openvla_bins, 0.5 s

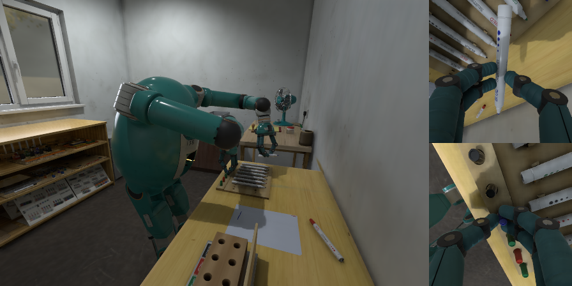R 65 134 941, 0 96 29, 80 18 -57, 0, tips 0 -10 145, 12 6 146, -12 8 147. L 255 51 914, 11 99 -3, 93 -9 35, 7, tips 0 13 145, 12 -11 146, -12 -11 146. Base. Camera 428, 1 -96 -28

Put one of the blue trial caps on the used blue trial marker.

128 121 126 128 129 128 0 128 128 128 128 128 128 128 128 127 127 129 126 126 129 128 0 128 128 128 128 128 128 128 128 128 128 128 128
